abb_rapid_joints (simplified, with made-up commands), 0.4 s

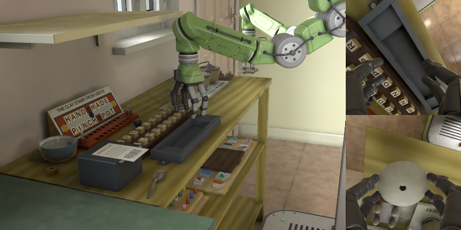R joints 33 -30 76 66 122 145 -16, 382 -391 64, 0 0 -100, -26 96 0, 85, tips 19 -51 146, 18 50 147, -18 49 147, -18 -52 147. L joints 28 -38 85 64 122 145 59, 383 358 79, 0 0 -100, -82 57 0, 73, tips 19 45 146, 18 -44 146, -18 -44 146, -18 45 146. Torso joints 688. Base. Camera -61 1462 453, 39 -87 -31, -91 -40 -3
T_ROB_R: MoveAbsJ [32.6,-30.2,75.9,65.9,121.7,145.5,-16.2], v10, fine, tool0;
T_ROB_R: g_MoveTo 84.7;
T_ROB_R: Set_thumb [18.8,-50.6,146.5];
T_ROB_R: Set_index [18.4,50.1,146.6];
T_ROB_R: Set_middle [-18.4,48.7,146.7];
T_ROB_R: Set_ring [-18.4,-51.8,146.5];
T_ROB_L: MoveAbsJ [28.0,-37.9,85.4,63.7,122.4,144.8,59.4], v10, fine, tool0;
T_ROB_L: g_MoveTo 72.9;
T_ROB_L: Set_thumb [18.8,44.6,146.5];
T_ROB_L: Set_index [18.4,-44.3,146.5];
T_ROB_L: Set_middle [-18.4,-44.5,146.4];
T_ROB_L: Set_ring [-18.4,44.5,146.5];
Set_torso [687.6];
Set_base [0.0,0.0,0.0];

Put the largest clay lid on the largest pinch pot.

T_ROB_R: MoveAbsJ [21.8,-23.9,82.2,56.5,115.8,152.9,-11.4], v300, fine, tool0;
T_ROB_R: g_MoveTo 69.9;
T_ROB_R: Set_thumb [18.7,-42.3,146.5];
T_ROB_R: Set_index [18.4,36.8,146.5];
T_ROB_R: Set_middle [-18.4,34.3,146.5];
T_ROB_R: Set_ring [-18.4,-36.6,146.6];
T_ROB_L: MoveAbsJ [28.1,-37.1,83.4,65.1,122.2,145.1,59.1], v20, fine, tool0;
T_ROB_L: g_MoveTo 73.8;
T_ROB_L: Set_thumb [18.8,44.2,146.5];
T_ROB_L: Set_index [18.4,-44.6,146.5];
T_ROB_L: Set_ring [-18.4,44.8,146.5];
Set_torso [691.2];
Set_base [0.1,-0.1,0.0];
